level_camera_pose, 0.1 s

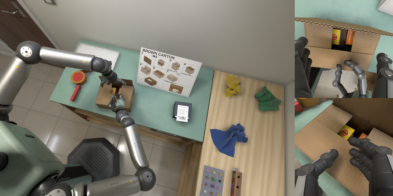R -223 1089 394, -34 63 70, 86 -9 50, 20, tips 0 -20 145, 23 18 146, 0 18 147, -23 19 147. L -227 1012 479, 2 100 7, 100 -1 -7, 126, tips 0 75 145, 23 -74 146, 0 -74 147, -23 -73 147. Base. Camera 1224, 0 94 35, 100 0 0
R444772348466563570586491550020t500500500i500500500m500500500r500500500 L443753370502600507600499493126t500500500i500500500m500500500r500500500 B500500500

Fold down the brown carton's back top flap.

R445775348466565568586492550020i500501500r500506502 L438745374500600502600500498126r500500499
